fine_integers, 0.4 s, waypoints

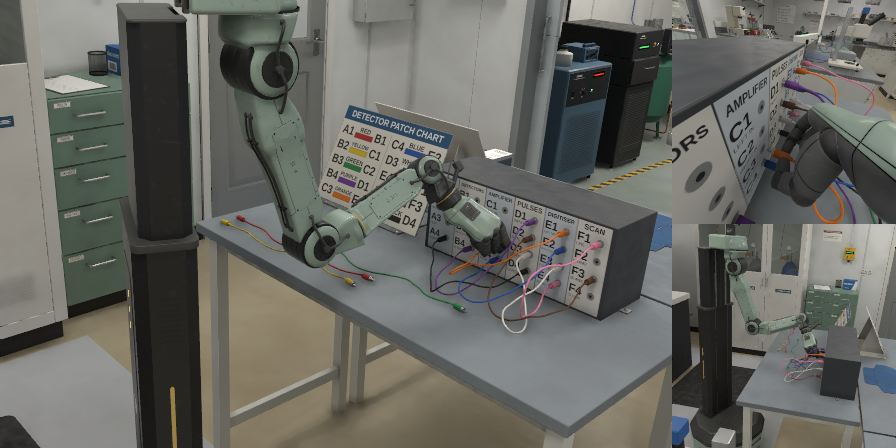R 681 92 83, 44 20 -88, 41 -91 0, 1, tips 23 40 128, 25 68 130, 8 54 75, -13 52 67. Base. Camera -266 -1411 831, 32 87 -37, 95 -32 4
68131,9191,8350,-28821,-6215,-7419,139,2294,4041,12815,2455,6772,13017,832,5408,7546,-1349,5162,6691,0,0,0

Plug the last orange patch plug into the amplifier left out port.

68579,9381,8303,-28821,-6319,-7115,0,2696,5547,12168,2771,5281,12197,835,5362,7584,-1349,5162,6790,10,0,4
